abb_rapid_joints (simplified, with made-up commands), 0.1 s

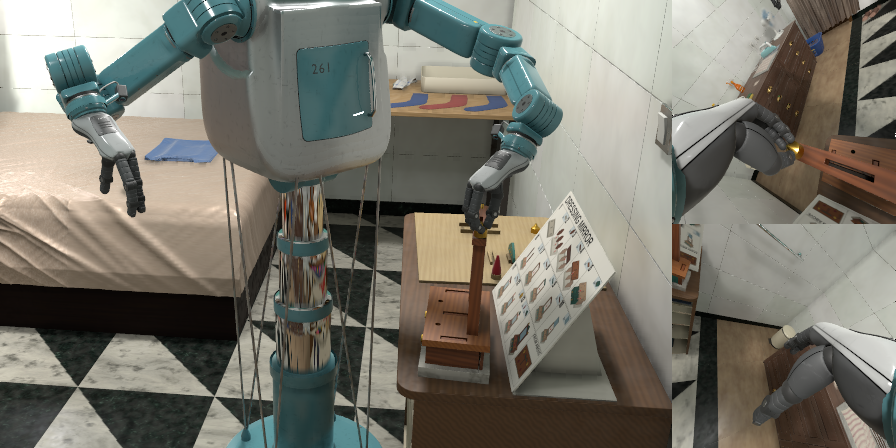R joints -43 33 72 123 76 -84 -21, 189 -540 395, 0 1 -100, 100 -1 0, 96, tips 15 -12 123, 21 106 124, 4 106 125. L joints 75 11 -91 51 116 -55 -65, 518 -1 311, 0 -4 -100, 2 100 -4, 9, tips 12 -35 122, 23 -59 124, 6 -59 125. Torso joints 553. Base. Camera 1310 -1065 832, -69 62 -38, 66 75 1
T_ROB_R: MoveAbsJ [-42.8,32.7,71.6,123.2,75.8,-83.8,-21.4], v10, fine, tool0;
T_ROB_R: g_MoveTo 96.0;
T_ROB_R: Set_thumb [15.0,-12.0,123.1];
T_ROB_R: Set_index [21.2,105.7,124.2];
T_ROB_R: Set_middle [4.0,106.3,125.3];
T_ROB_L: MoveAbsJ [74.5,10.7,-90.9,50.7,115.9,-55.0,-64.9], v10, fine, tool0;
T_ROB_L: g_MoveTo 9.1;
T_ROB_L: Set_thumb [11.7,-35.2,121.8];
T_ROB_L: Set_index [23.3,-59.2,124.1];
T_ROB_L: Set_middle [5.7,-59.3,125.3];
Set_torso [552.8];
Set_base [0.0,0.0,0.0];

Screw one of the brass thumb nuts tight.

T_ROB_R: MoveAbsJ [-42.7,32.8,71.5,123.1,75.8,-83.8,-21.3], v10, fine, tool0;
T_ROB_R: Set_index [21.2,105.6,124.3];
T_ROB_L: MoveAbsJ [76.1,15.7,-95.9,62.4,108.8,-43.2,-44.0], v500, fine, tool0;
T_ROB_L: g_MoveTo 11.8;
T_ROB_L: Set_thumb [12.4,-34.4,122.2];
T_ROB_L: Set_index [23.2,-60.7,124.1];
T_ROB_L: Set_middle [5.7,-60.8,125.4];
Set_base [0.1,-0.1,0.0];
